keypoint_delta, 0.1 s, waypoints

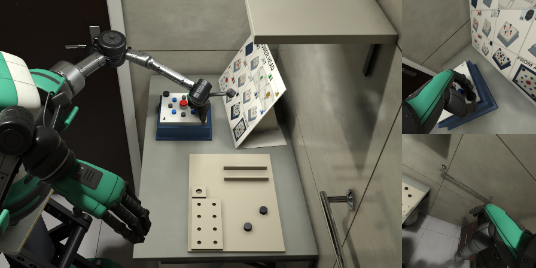R -146 607 435, 0 100 0, 98 0 -19, 96, tips 15 -12 123, 21 106 124, 4 106 125, -13 107 122, -28 104 102. L 15 1061 1213, 0 100 0, 6 0 -100, 33, tips 15 -23 124, 23 -70 126, 6 -71 126, -10 -40 66, -21 -39 59. Base. Camera 1154, 1 69 72, 100 -1 0

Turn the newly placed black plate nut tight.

R500500500500500500500500499t500500500 L501499499540501520455500483t500500500r500500499l500500500 B500500500
